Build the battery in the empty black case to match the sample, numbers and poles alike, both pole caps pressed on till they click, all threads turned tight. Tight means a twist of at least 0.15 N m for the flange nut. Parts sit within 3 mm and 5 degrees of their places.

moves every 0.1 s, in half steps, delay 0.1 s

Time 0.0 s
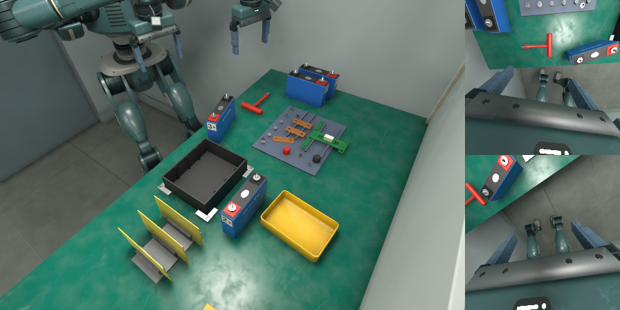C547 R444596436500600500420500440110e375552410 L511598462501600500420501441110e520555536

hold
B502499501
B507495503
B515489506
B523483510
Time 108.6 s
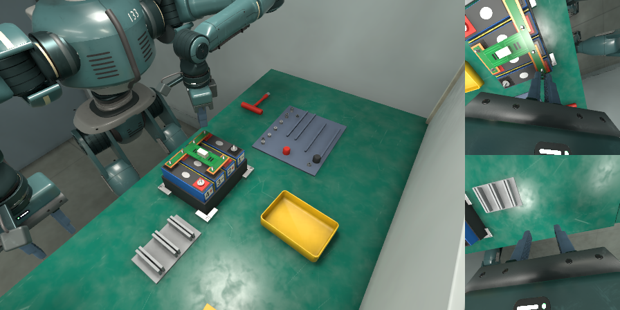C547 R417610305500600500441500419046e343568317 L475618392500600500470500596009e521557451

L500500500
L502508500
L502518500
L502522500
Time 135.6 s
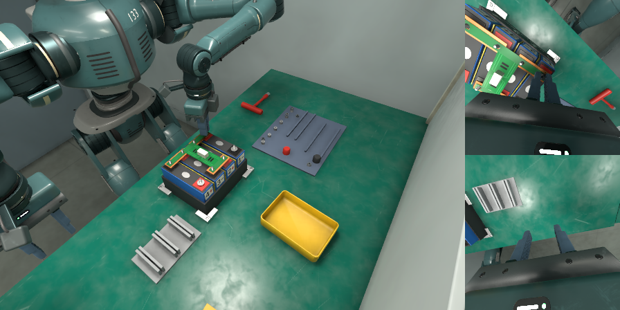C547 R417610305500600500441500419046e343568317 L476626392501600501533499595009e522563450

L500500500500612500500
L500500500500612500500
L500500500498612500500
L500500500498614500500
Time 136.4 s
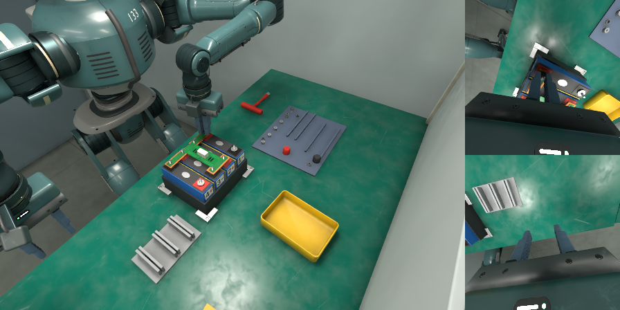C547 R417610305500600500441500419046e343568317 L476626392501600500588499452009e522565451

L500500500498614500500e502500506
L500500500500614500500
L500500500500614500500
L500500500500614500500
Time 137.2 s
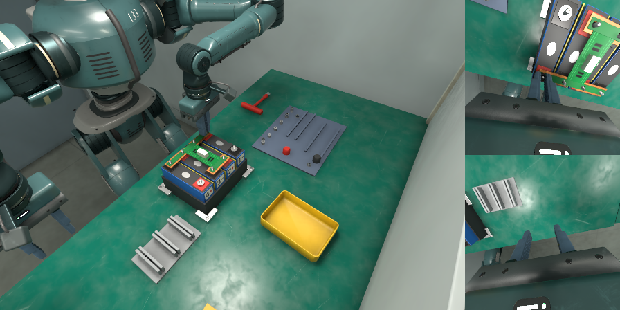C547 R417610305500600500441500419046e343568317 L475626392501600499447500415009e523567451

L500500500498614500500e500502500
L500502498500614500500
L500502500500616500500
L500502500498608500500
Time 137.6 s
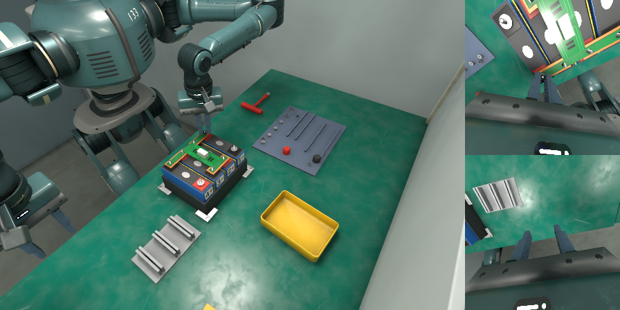C547 R417609305500600500441500419046e343567317 L476626392500600499401499485009e523568451

L500502500498568500500
L500500500500524500500
hold
hold
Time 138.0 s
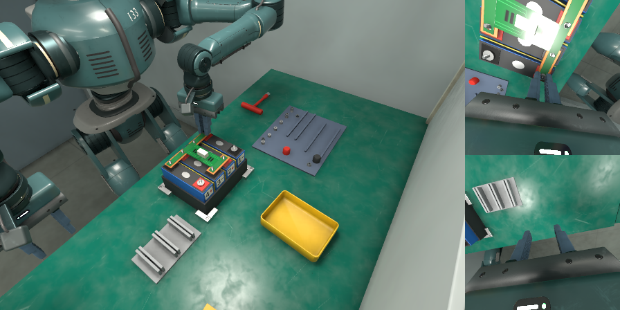C547 R417610305500600500441500419046e343568317 L476626392500600499411500546010e523569451

L500500500500500500510
hold
hold
hold
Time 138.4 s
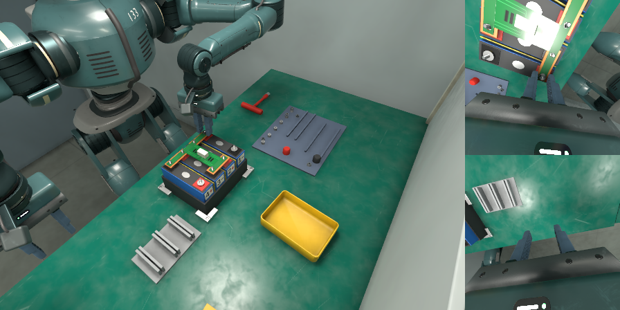C547 R417610305500600500441500419046e343568317 L476626392500600500411500546020e523569451

L506490503
L517474511
L532472521500492500500
L547488534500478500503e513488557
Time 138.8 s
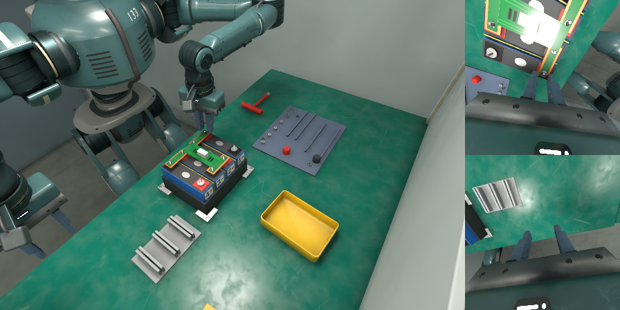C547 R417610305500600500441500419046e343568317 L477624393500600500411500546020e523568453

L549502534500458500500
L538504525502440500500
L528504520502430500500
L528506518500426500500
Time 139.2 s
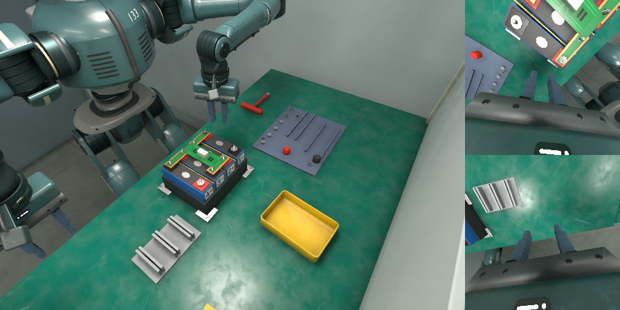C547 R417609305500600500441500419046e343568317 L487622400500600499402500517023e526566465

L530508520500424500500
L530508520502424500500
L530506520502426500500e501494530
L532506521502426500500
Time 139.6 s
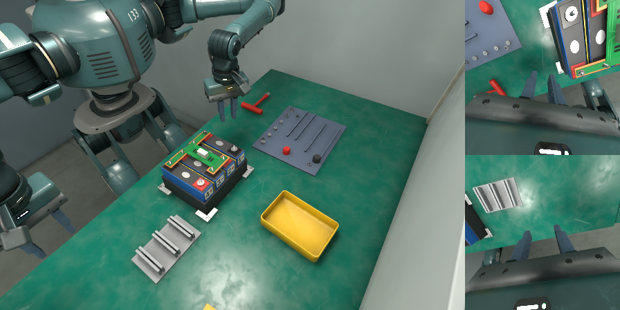C547 R417610305500600500441500419046e343568317 L493624404500600499408500460023e526568472

L534508523500426500500
L538512525500424500500
L538512527502424500500
L538510527502426500500
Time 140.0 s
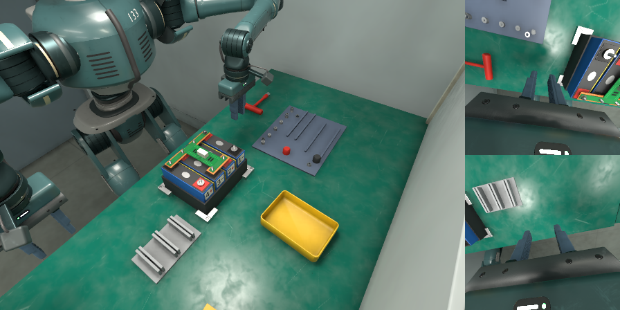C547 R417610305500600500441500419046e343568317 L501626409500600499445499417023e526568481

L540510527500426500500
L543512529500424500500
L543512529502426500500e493498537
L542512527502424500500
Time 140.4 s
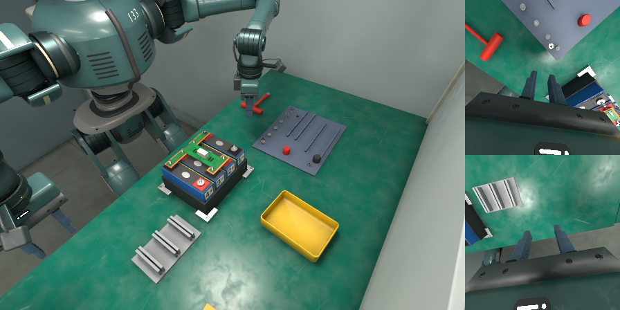C547 R417610305500600500441500419046e343568317 L510628415500600499500499400023e525570490

L538510525500426500500
L538512527500426500500
L538512525502424500500
L536512523502426500500
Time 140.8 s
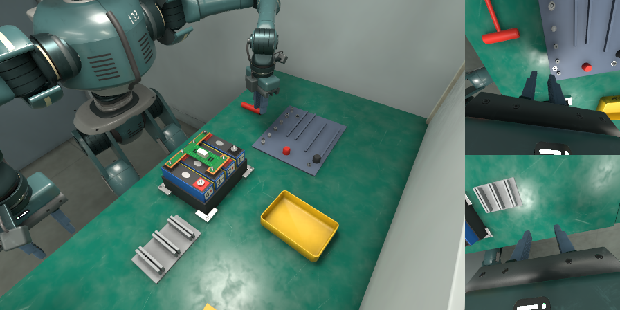C547 R417609305500600500441500419046e343569317 L519631421500600499555500416023e523570497

L534512523502424498500
L530510522500426500500e494500519
L530510520500424500500e494496519
L530512520500424500500
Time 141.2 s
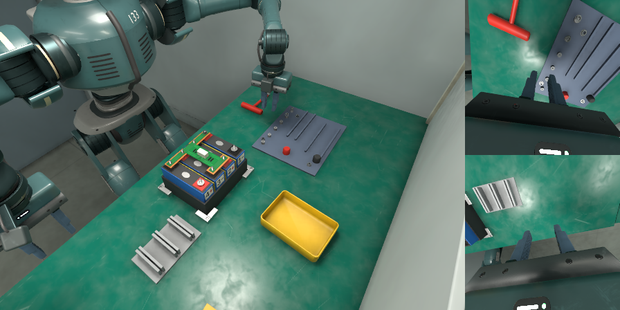C547 R417609305500600500441500419046e343568317 L526633426500600500592500460023e522572502

L528512518502426500500
L526508518502426500500
L532512521500436500500
L545520530500454498500
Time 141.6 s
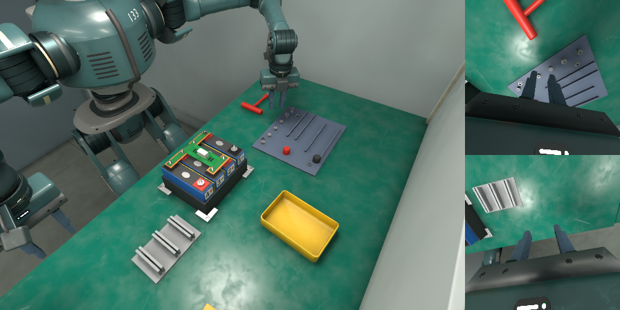C547 R417610305500600500441500419046e343568317 L532636431500600500599500517023e521572505

L547528532500474498500
L538532527500490500500
L526524518
hold
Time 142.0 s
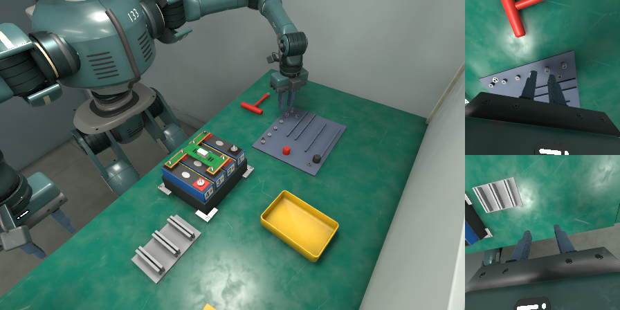C547 R417610305500600500441500419046e343568317 L542641437500600500592500539023e519574508

L500502500
hold
L500500500
L502508500500498500500
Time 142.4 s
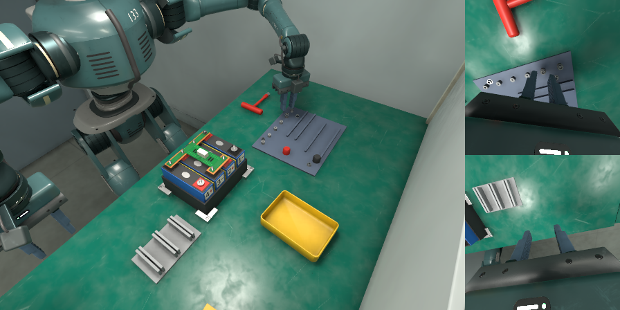C547 R417610305500600500441500419046e343568317 L543643438500600500592500539023e519574509

L504520498500496500500
L502530498
L500530498
L500522500
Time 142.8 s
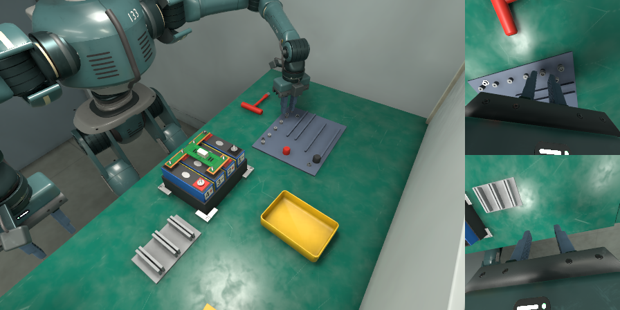C547 R417610305500600500441500419046e343568317 L543647437500600500591500541023e519575508

L502510500
L500504500
L500502500
hold
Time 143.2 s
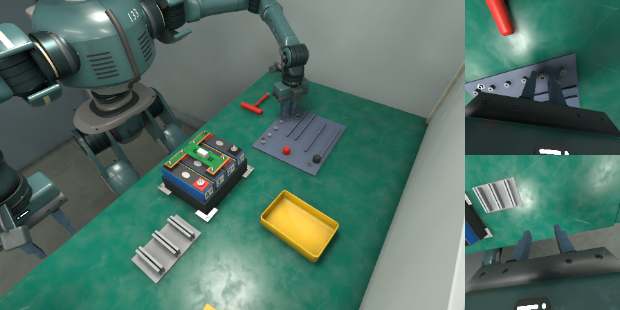C547 R417610305500600500441500419046e343568317 L543650437500600500591500541023e520576507

L500500500502500500477
hold
hold
hold
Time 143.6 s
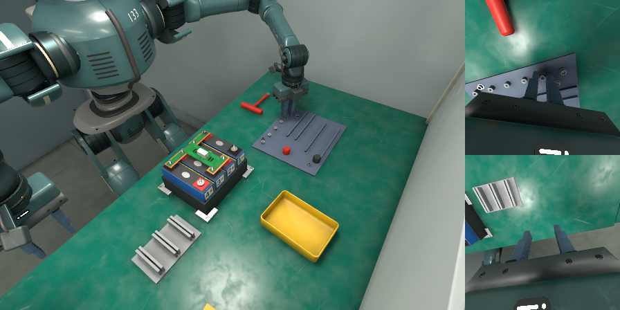C547 R417610305500600500441500419046e343568317 L543650437500600500591500541012e520576507

hold
hold
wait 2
L489478493
L474456482500498500500
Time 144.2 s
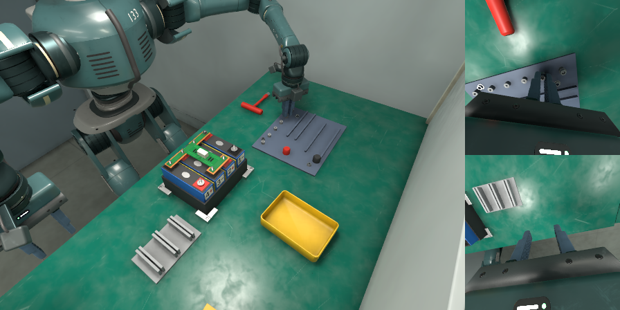C547 R417610305500600500441500419046e343568317 L543649437500600501591500541009e520576507

L451448464500490500500e507482487
L431452448500480500500e514480471
L419456441500458500500
L414458437500438502500
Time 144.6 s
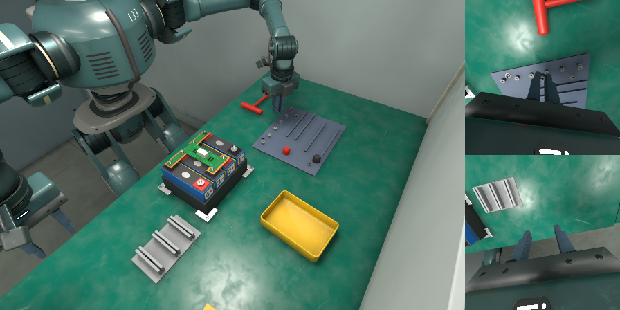C547 R417610305500600500441500419046e343568317 L531638428501600500586499552009e521573504

L410460433500434502500
L408462433500438502500
L408462433500442500500e513478415
L408462432502444500500
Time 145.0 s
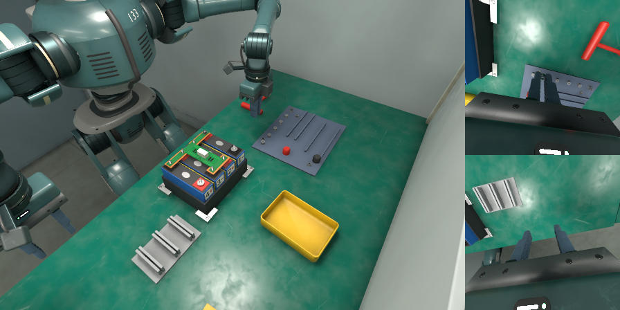C547 R417610305500600500441500419046e343568317 L511630414500600500552500585009e525571490

L406464430502442500500
L406466432500438502500
L408468433500432502500
L412470435500432500500
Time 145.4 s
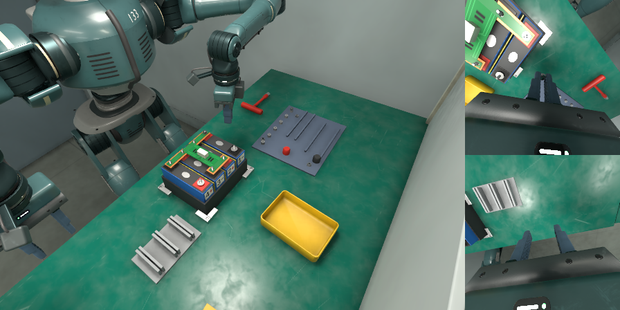C547 R417610305500600500441500419046e343568317 L490622398500600500509499600009e526566468

L417478439500446500500e472476406
L423484444498464500500e467478415
L442496457498482500500
L459508471
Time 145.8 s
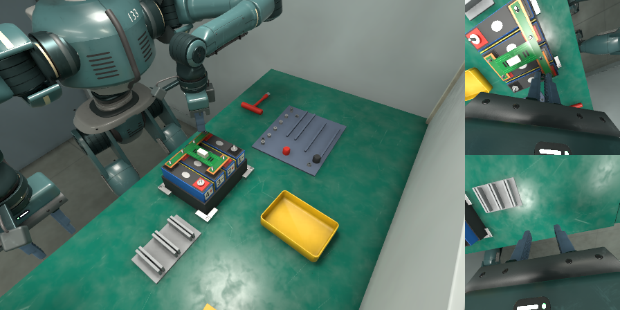C547 R417610305500600500441500419046e343568317 L472617385501600500474500597009e520560446

L481508486
hold
hold
hold
